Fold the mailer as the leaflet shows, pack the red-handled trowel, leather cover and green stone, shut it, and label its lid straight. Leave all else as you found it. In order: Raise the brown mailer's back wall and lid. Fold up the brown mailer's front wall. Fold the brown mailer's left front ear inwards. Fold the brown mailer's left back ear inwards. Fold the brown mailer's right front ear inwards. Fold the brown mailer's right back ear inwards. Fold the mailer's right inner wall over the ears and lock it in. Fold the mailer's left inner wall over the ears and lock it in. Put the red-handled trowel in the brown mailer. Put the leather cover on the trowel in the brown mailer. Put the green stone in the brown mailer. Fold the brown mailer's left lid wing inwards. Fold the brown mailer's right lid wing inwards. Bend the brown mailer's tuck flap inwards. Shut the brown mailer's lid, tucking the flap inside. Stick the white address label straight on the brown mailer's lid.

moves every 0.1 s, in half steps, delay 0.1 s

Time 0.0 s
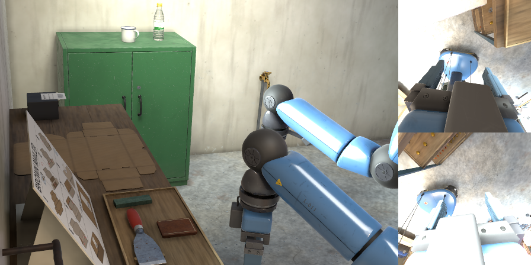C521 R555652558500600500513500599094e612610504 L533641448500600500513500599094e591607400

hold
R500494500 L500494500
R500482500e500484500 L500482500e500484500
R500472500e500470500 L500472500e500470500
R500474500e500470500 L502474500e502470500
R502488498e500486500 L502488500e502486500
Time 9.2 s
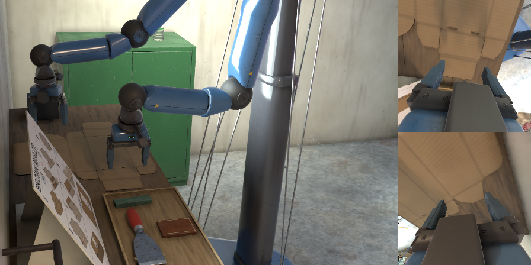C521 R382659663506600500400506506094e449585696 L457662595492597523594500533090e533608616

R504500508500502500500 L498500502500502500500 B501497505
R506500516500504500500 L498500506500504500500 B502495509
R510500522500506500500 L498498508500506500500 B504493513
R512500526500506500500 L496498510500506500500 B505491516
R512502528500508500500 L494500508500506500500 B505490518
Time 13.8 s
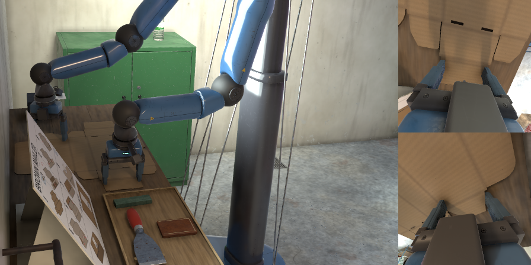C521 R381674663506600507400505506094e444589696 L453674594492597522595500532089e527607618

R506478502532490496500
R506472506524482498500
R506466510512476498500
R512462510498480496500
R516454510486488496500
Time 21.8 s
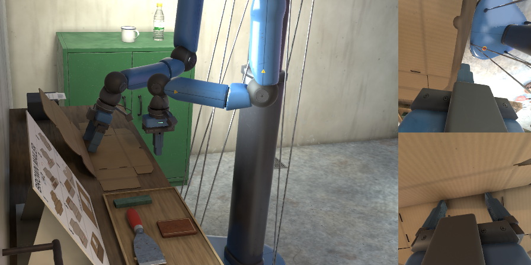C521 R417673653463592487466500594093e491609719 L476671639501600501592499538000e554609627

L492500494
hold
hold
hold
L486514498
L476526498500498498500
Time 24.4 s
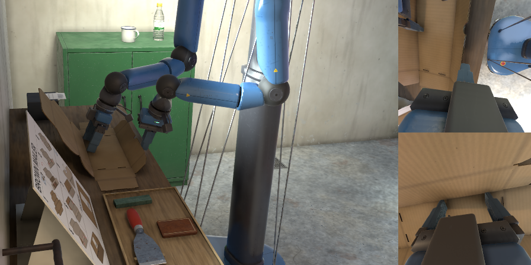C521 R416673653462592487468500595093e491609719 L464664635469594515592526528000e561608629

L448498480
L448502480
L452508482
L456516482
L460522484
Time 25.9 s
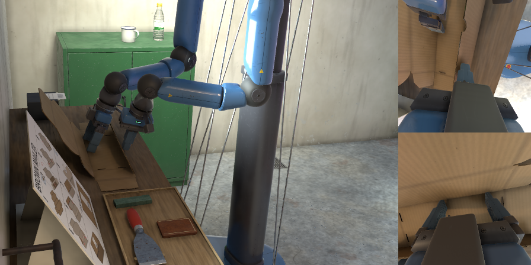C521 R416673653463592487468500595093e491609719 L452663630468593516590525536000e550610629

L542504496516430488500
L534510490516430488500
L526516482518432488500
L520522472518434488500
L516524466516432488500
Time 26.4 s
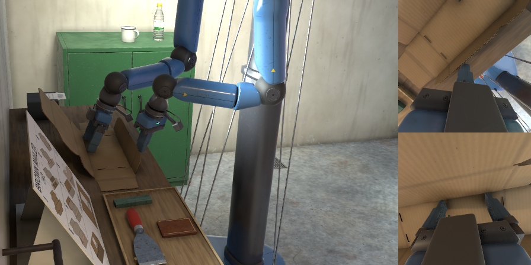C521 R416673653463592487468500595093e491609719 L463664628469595510550507586000e560608630

L512522462516432488500
L510520458516432490500
L508514454516432490500
L506508456516438488500
L500504472510462492500
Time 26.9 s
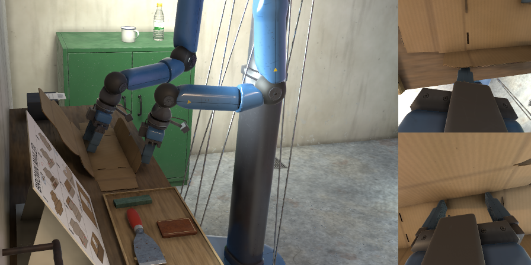C521 R416673653463592487468500595093e491609719 L468670617474596506486490598000e560608632

hold
hold
hold
L496502498500500500500
L494502496
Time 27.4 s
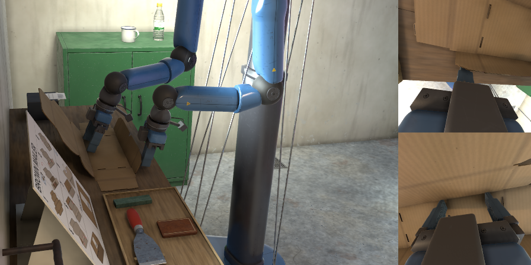C521 R416673653463592487468500595093e491609719 L468670614476597506469486594000e558609632

L482498484504500500500
L468492474510500502500
L456486476516502506500
L450482488520502506500
L446482506522502506500
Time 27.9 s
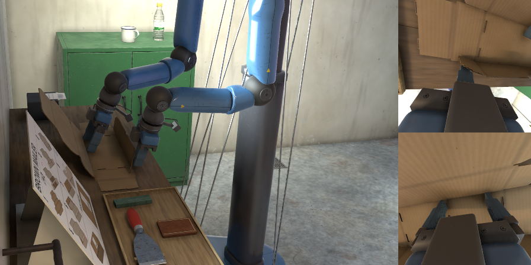C521 R416673653463592487468500595093e491609719 L461668610473595516471477593000e552609631

L446484522522502508500
L458490530520502506500
L472496534516502504500
L482502538
L490504540504500502500
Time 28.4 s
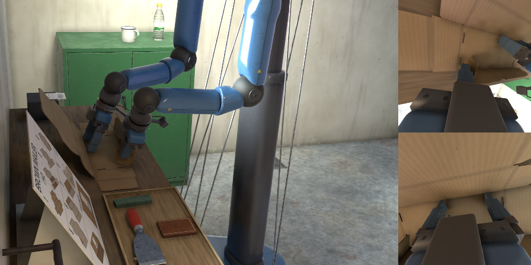C521 R416673653463592487468500595093e491609719 L451664617469590532474460588000e543610627

L504510540
L512512536
L508510520
L500506496500500500500
L496500448494498504500
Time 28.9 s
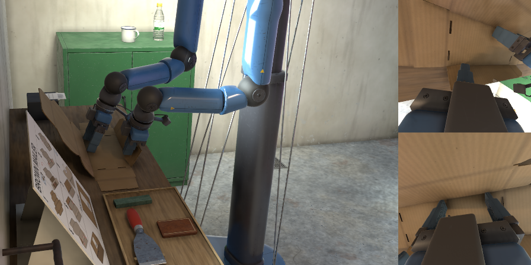C521 R416673653463592487468500595093e491609719 L452666626468589533474459587000e547610629

L489498404488496508500
L467506388484494512500
L441512388480494516500
L431506398480494518500
L425500411482494516500
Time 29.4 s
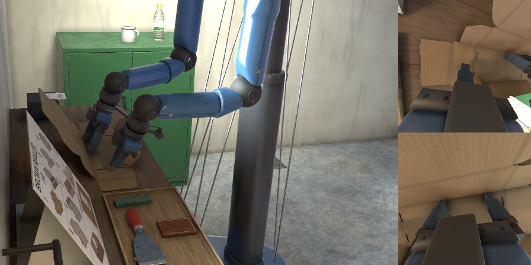C521 R416673653463592487468500595093e491609719 L444667600457588519475468591000e541610626

L404498431490496510500
L386500455500500504500
L414508499512504502500
L458514538520504504500
L500502546520504506500
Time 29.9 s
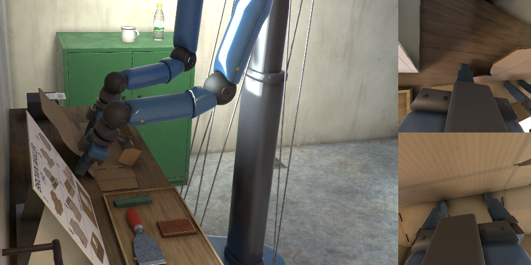C521 R416673653463592487468500595093e491609719 L422668590451585520477465591000e521605615

L528486536520504506500
L540490534524506508500
L540496536526506510500
L530496542516504508500
L516494550506502502500
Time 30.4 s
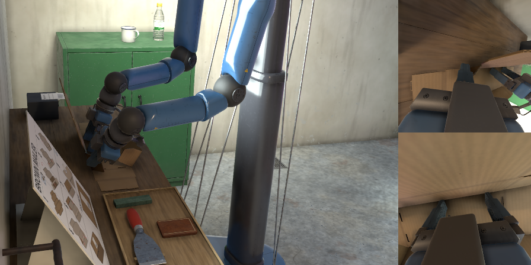C521 R416673653463592487468500595094e491609719 L430664600445574538484446582000e528607618

L500494554
L486500552
L476506542
L470512534
L468516522
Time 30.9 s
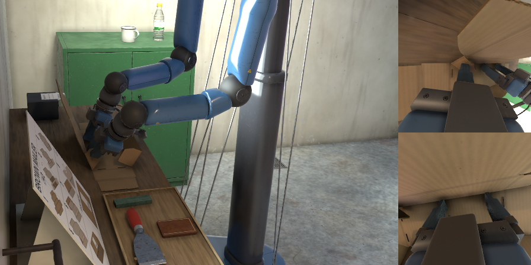C521 R416673653463592487467500595093e491609719 L428664613445574539484445582000e533609622

L472516512
L484510506
hold
hold
hold
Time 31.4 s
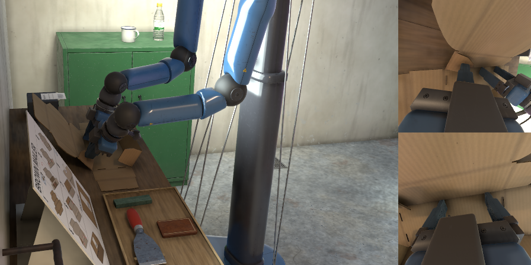C521 R416673653463592487467500595093e491609719 L424666616445574539484445582000e529608622

hold
L494506500
hold
L496506500
hold
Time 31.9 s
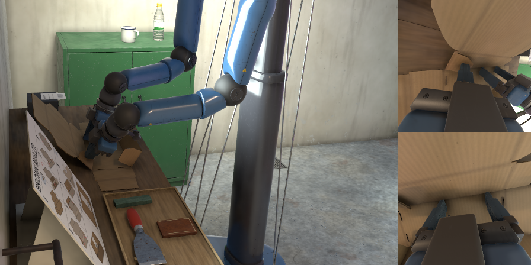C521 R416673653463592487467500595093e491609719 L424666616445574539485445582000e529608622

hold
hold
L510502526
R506532506502498496460 L522504548498500500500
R506512506502498496460 L516504540488498494500
R506490514502498494460 L508502522478496488500
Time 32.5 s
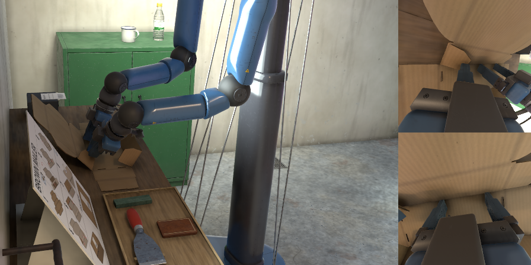C521 R416673653463592487467500595093e491609719 L427667622445574539484445582000e533609624

R508470556502498494500 L504502512474494488500
R509460598504500492460 L506502512474494488540
R507474616504502492460 L510500514472496488540
R499488614504502492460 L510500512472496488540
R499498610504500492460 L508502510472494488540
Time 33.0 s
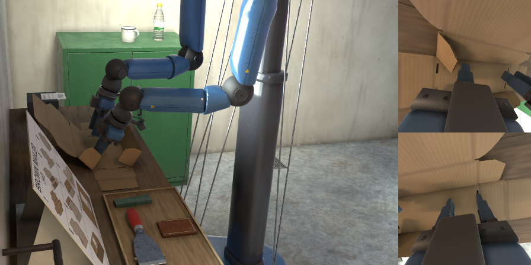C521 R418667671469594489467500594049e499610727 L429667626453587516475469592000e536609627

R505502606504500492465 L504504510472494486540
R523506602504500492500 L504504510474494486540
R545506592504500492500 L504504510476494488538
R578504569506502492500 L502514514484496494500
R600504541504502492500 L496522514
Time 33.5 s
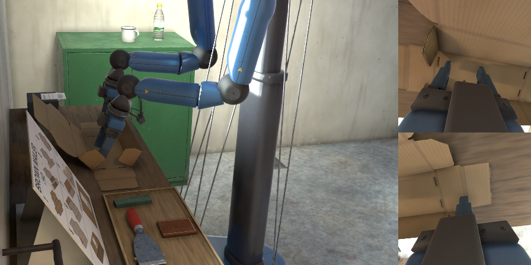C521 R423667699477597491466501594000e513608729 L431668629464593490468497595071e532609629

R582506499496500492500 L496526508
R548508462488498494500 L500528502
R518514446484498494500 L500528500
R500516448484498494500 L498524500
R494512468 L498526500
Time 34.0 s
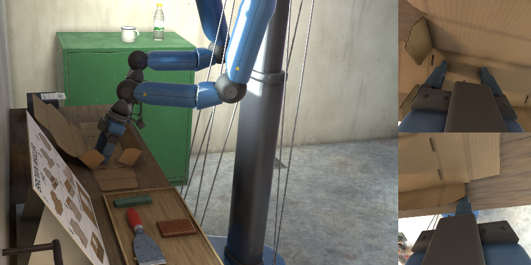C521 R441669697483597485466509594000e525604735 L430673631464592487467500594080e530608630

R494506486496500498500
hold
hold
R478502500496498496500
R462498502490498494500 L498526500
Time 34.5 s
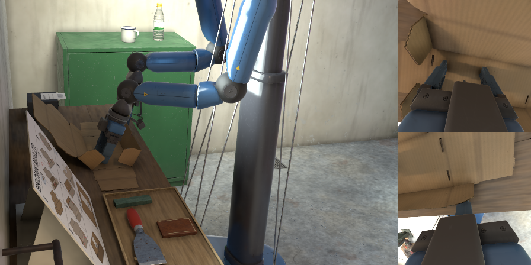C521 R441669694484597480466513593000e523604735 L430673631464592487467500594080e530608630

R452492494486500492500
R450486482482498490500
R458480464480498492500
R472480450480498492500
R488486448480498492500
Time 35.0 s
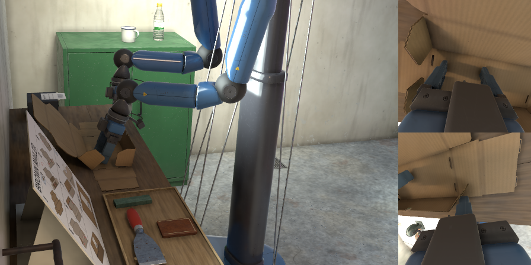C521 R431666690491593466466529589000e514607728 L430673631464592487466500594080e530608630

R496492456484498494500
R508498460490500496500
R518506462
R526514470
R528516480
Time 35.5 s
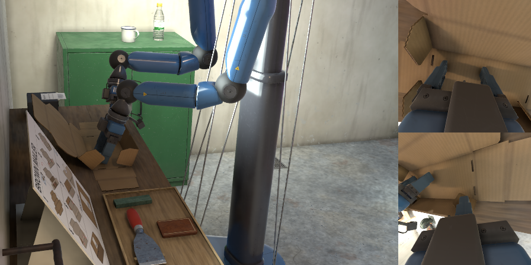C521 R433664678496589455467541585000e511608729 L430673631464592487466500594080e530608630

R516510490
R498504502500500500500
R466498538502500506500
R432496570504502514500
R400504567504506520500
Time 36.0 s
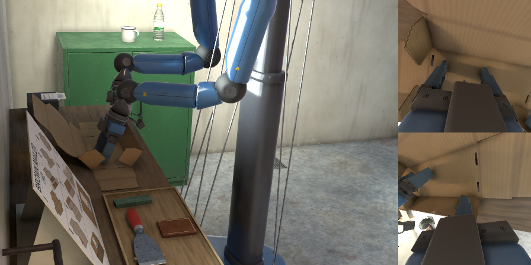C521 R434665679493589456466540585000e513607730 L430673631464592487466500594080e530608630

R380514549506508526500
R378510537506506526500
R382502525504506522500
R372500495
R372504463498500500500
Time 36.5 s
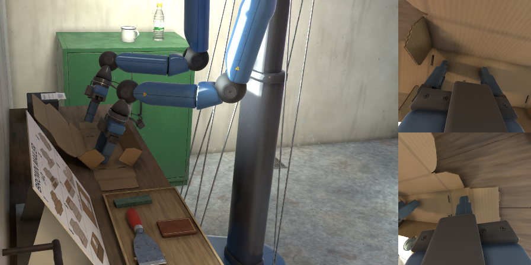C521 R405666692472587459463530588000e500609724 L430673631464592487466500594080e530608630

R424512445490496492500
R488514444482494488500
R528498468482496490500
R546480490482496494500
R556486496474496496500
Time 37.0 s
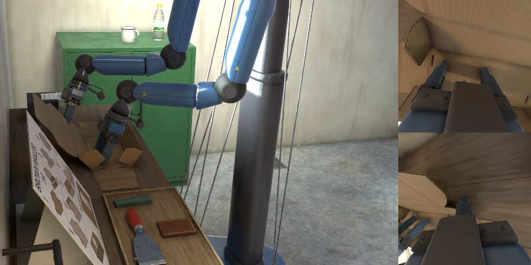C521 R391667681478584450463540584000e482609722 L430673631464592487466500594080e530608630

R554496494470496496500
R548498482482496498500
R542494470
R532496458
R520500450 L500526500502502498500
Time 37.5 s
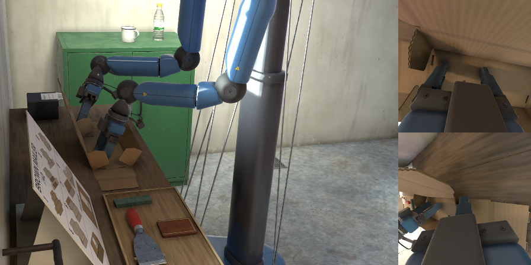C521 R405663678481574435461555574000e495610724 L430673631464592487466500594080e530608630

R508508450498500498500
R498516454
R490518464
R486516474
R490512486
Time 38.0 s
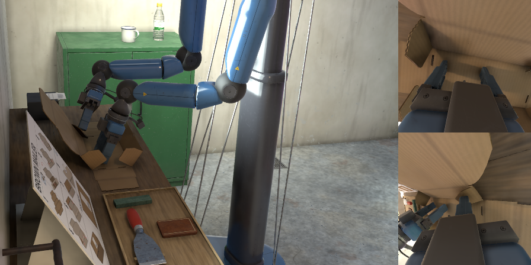C521 R408665666481574435462555574000e495610724 L430673631464592487466500594080e529608630

hold
hold
hold
hold
hold
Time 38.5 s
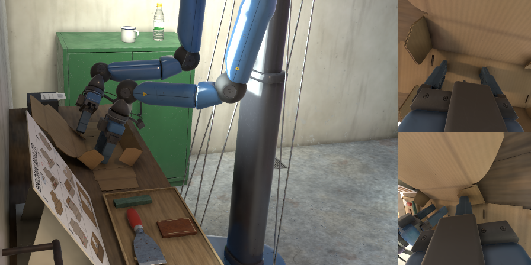C521 R407666664481574435461555574000e494610723 L430673631464592487466500594080e529608630

R494504500
hold
R494504500
hold
hold
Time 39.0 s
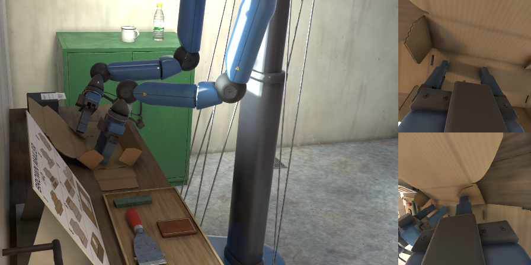C521 R407666665481574435461555574000e493610723 L430673631464592487466500594080e529608630

hold
R492494556
R491480606506500500500
R491456582530504502500
R490442528554508502500
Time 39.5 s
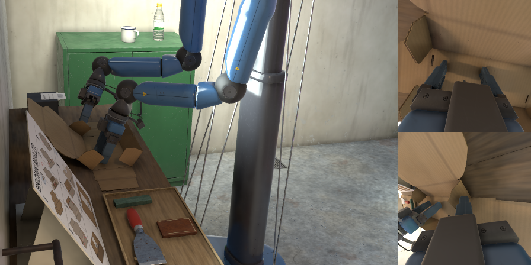C521 R406663679480577439462552577000e496610724 L430673631464592487466500594080e529608630

R498464482564508502500
R506496458560508502500
R506512468536506500500
R508518492512502500500
R518518508
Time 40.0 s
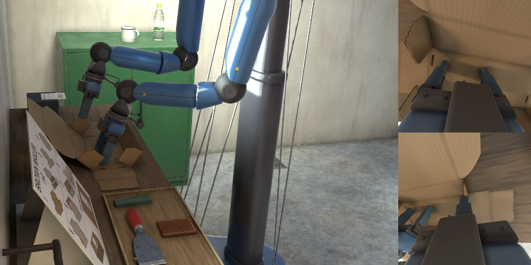C521 R407657675476595480467512594000e492610722 L430673631464592487466500594080e529608630

R528522512
R530526512
R526526516502500496500
R508512548506500492500
R487500582512500486500
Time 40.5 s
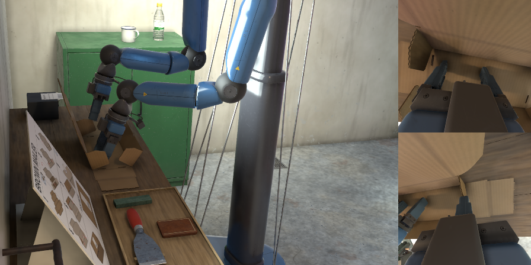C521 R415660679476595481466510594000e499609726 L430673631464592487466500594080e529608630

R479508596514500484500
R479526598514500486500
R479536598516500486500
R479540594516500486500
R481542576510500490500
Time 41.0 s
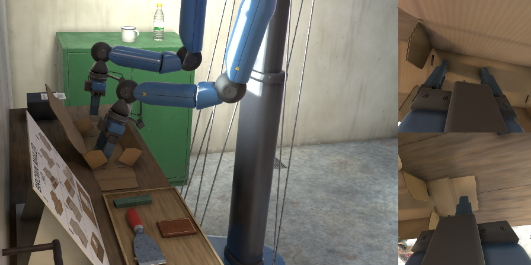C521 R410665706489599494467502595000e496610724 L430673631464592487466500594080e529608630

R482540554506500494500
R488526528
R494510508
hold
hold
R496514500502500496500
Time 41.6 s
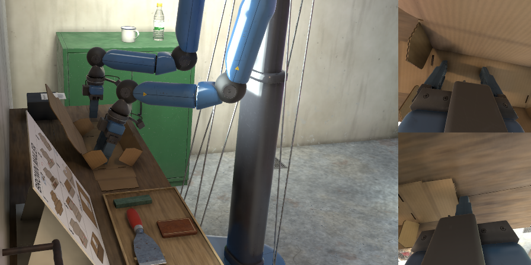C521 R408671716493600498468500595000e491610723 L430673631464592487466500594080e529608630

R494526502502500492500
R494526500502500494500
R496518494
R502510484
R506508474
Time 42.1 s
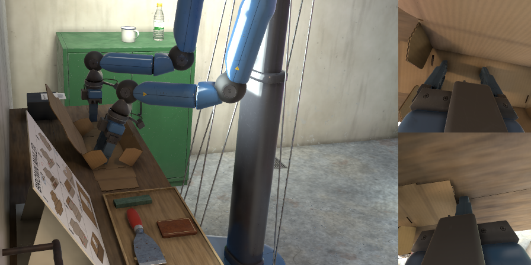C521 R408675716496600500468499595000e489609723 L430673631464592487466500594080e529608630

R506502476
R502494486496500500500
R500480488488500502500
R502470484480500502500
R504468478472498500500
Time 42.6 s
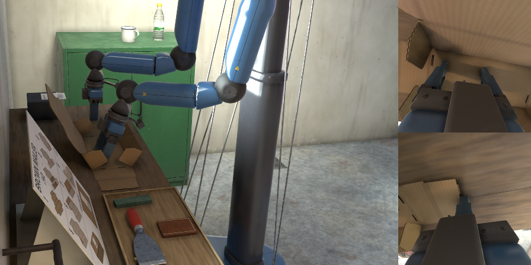C521 R409673713495600497468502595000e491610723 L430673631464592487467500594080e530608630

R506472472464498498500
R508486464462498494500
R510500460464498488500
R510516458468498486500
R506518468474498488520
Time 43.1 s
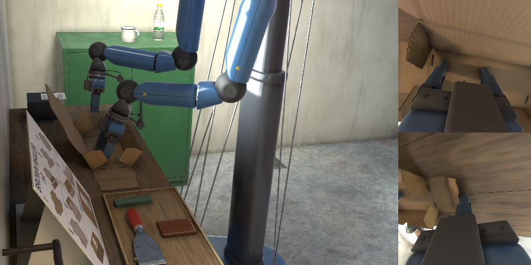C521 R411666707499595468467530590000e491610724 L430673631464592487467500594080e529608630

R504498472478498494500
R504476474480500500540
R502470476480500498500
R500476472478498494540
R498482472478498492531
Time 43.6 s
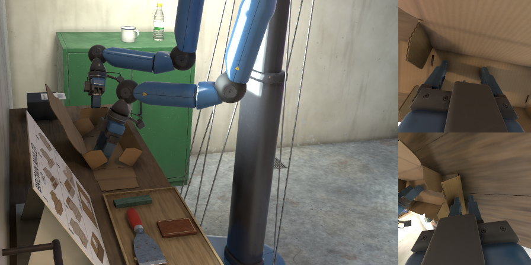C521 R413663700504586448468550581027e490610724 L430673631464592487467500594080e529608630

R496486470480500492528
R498490466480500492500
R500492462482498492500
R500492456484498492500
R504494450484500492500
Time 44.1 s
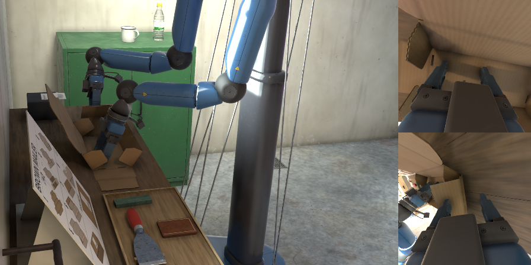C521 R414659692511574433471567569069e486609724 L430673631464592487467500594080e529608630

R506498456490500496500
R506502464496500498500
R506502466
R506504466500500500490
R504506468508502504500
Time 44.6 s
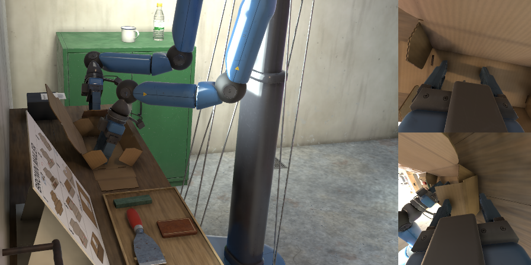C521 R417658681514567427473573563070e487609723 L430673631464592487467500594080e529608630

R502508470518504512487
R500510480524508524500
R496510490524512532500
R494510496522512534500
R494510496520512534500
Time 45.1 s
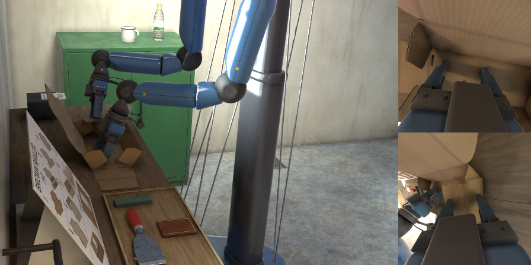C521 R418659674498579439467557575057e497610724 L430673631464592487467500594080e529608630

R496508498512508520500
R496508498504502506500
hold
hold
L500502500
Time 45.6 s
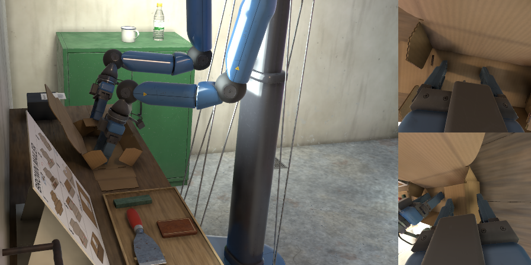C521 R418659674481582447463544582057e505609726 L430673631464592487467500594080e529608630

L502476500500506498500
L506456496494530494500
L518450494488554490500
L524452494486564488500
L522456490486566488514
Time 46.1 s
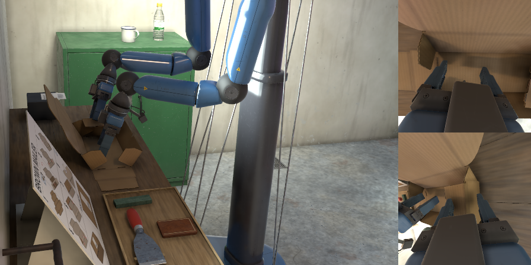C521 R417660674482582446463545581057e505609726 L432665630466594491488506599080e532609629

L518462482484566488500
L518466472484566488500
L518474464486566486500
L518482460486566486500
L516492460488564482500
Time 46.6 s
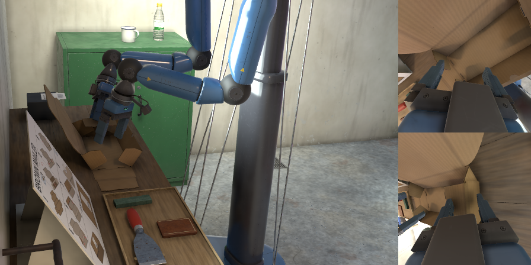C521 R417659674481582446463545581057e505609726 L438655624473596497551517584094e533609628

L516500462488564478500
L516504464490564476500
L518508468492558478500
L510504482494536486500
L504502494
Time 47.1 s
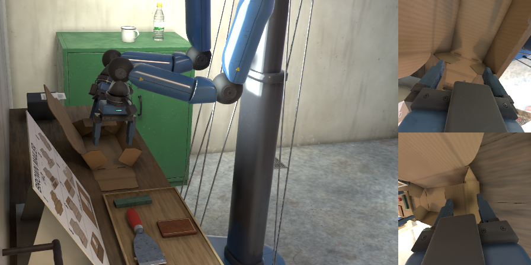C521 R417660674481582446463545581057e505609726 L443654614491600499592509538094e527608626

hold
hold
L498500500500500500500
hold
L498506498504500498500
L498518498512500492500
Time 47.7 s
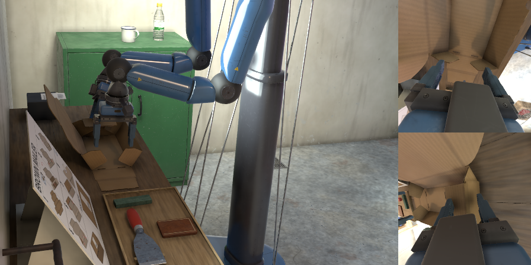C521 R417660674481582446463545581057e505609726 L444655613493600498594507533094e526607626

L496524498512500490500
L498524498506500494500
L498520500502500500460
L498522500500500502460
L498522500500500502460
